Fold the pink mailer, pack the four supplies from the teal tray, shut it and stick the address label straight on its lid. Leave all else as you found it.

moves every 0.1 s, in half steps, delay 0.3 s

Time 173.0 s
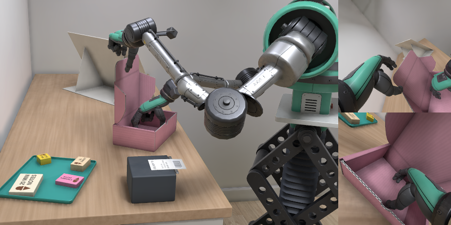C519 R490637587499600499400499509064t513506624i524586625m506584625r491541564l479540559e585602633 L470572571482587547533550420060t515490624i524415625m507416625r490460566l479460560e533581474

L485522505
L477538510
L474548511
L477544508
L505538498
L534532490i500509501
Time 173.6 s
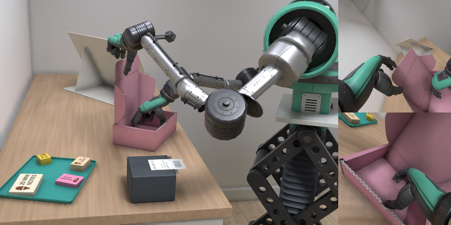C519 R490637587499600499400499509064t513506624i524586625m506584625r491541564l479540559e584602633 L468575572482587547533550420060t515490624i524415625m507416625r490460566l479460560e533582475

L552530484i500513501
L555532486i500516501m500502500
L555536486i500518501
L554542485i501519501m500502500
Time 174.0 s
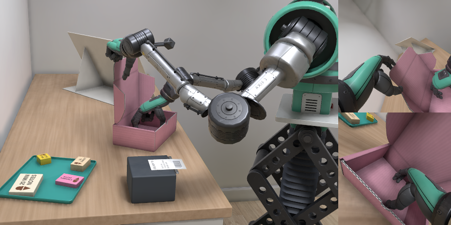C519 R490637587499600499400499509064t513506624i523586625m506584625r491541564l479540559e584602633 L469578571480585549533553422065t515490624i523405624m506414625r490460566l479460560e536584473

L549548486i501520501
L547554487i500520501
L541558491491502496500i498516501m500499500
L538548492m500499500
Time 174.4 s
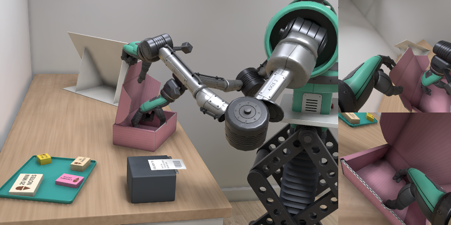C519 R490637587499600499400499509064t513507624i523587625m506585625r491541564l479540559e584602633 L481579567479584550532554422063t515490624i524409624m506416625r490460566l479460560e545583463

L533560494i499506500
L522562500i500503500
L498552510i501502499
L475540518i501501499
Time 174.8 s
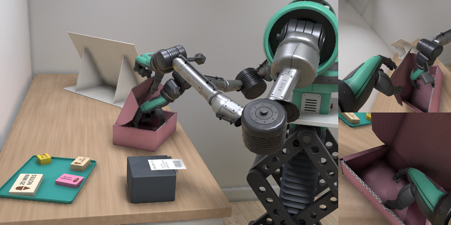C519 R490637587499600499400499509064t514506624i524586625m506584625r491541564l479540559e585602633 L491588565481586548532552421056t515490624i523423626m506416625r490460566l479460560e553582457

L454534522i501499500
L447530524i500493500
L458520517i500492500m500500502
L477506508
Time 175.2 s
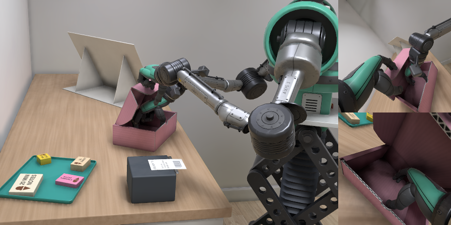C519 R490637587499600499400499509064t513507624i523587625m506584625r491541564l479540559e584602633 L492596565480586548532552421055t515490624i524425625m506416624r490460566l479460560e556585457

L490470498
L488438493
L473418498
L460424503
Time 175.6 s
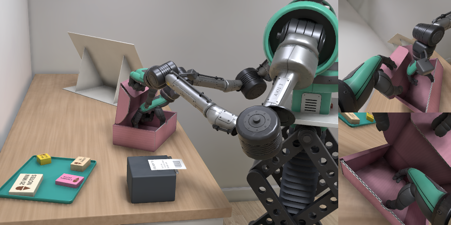C519 R490637587499600499400499509064t513506624i523586625m506584625r491541564l479540559e585602633 L485599569481586547532551420059t515490624i524417625m507415625r490460566l479460560e551588462

L467450506
Lm500500499
hold
hold
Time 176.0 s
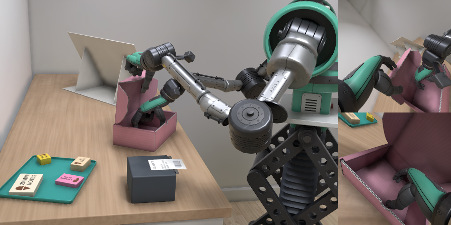C519 R490637587499600499400499509064t513506624i523586625m506584625r491541564l479540559e584602633 L482585568481586547532550420059t515490624i524416625m506416626r490460566l479460560e545584464

hold
L470494462493484491500
R504530506 L448486422485468483500
R501508503502500496500 L434480397480458481500
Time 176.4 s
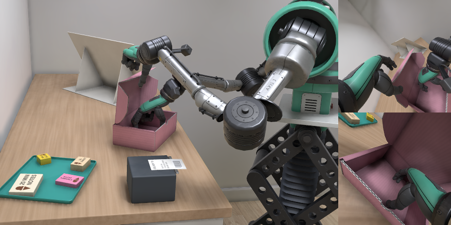C519 R490637587499600499400499509064t513506624i523586625m506584625r491541564l479540559e584602633 L480582568481587547532550420059t515490624i524416625m506416625r490460566l479460560e543583465

R496476500500500500500 L438484399480458481500
R496430500500502504500e484486507 L445492413482460482500
R501392498501504509500t501499501m500502500r499500502l500499501e478478511 L458506429483464482500
R517400501501506507500 L473530446485468485500
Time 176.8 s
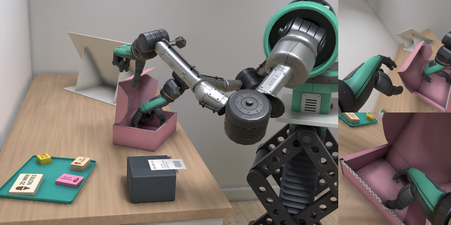C519 R490637587499600499400499509064t514507624i524587625m506584625r491541564l479540559e585602633 L473580555482592536550540423059t515490624i524416625m506416625r490460566l479460560e543577460

R517442501 L487532469489480491500
hold
R500500500500500500500
hold
